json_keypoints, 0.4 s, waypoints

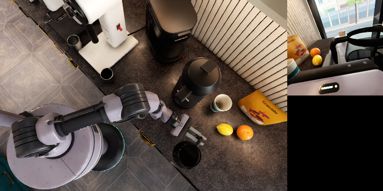R 484 -448 112, 20 -96 -17, -98 -20 -2, 16. Camera 262 -277 1083, 18 18 -97, 71 -70 0
{"arm": {"points": [459.8, -332.0, 132.9, 501.9, -444.1, 112.6, 466.2, -451.4, 112.0]}}

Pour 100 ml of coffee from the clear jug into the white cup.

{"arm": {"points": [460.4, -275.3, 143.1, 493.3, -389.2, 122.3, 473.7, -393.1, 122.3]}}
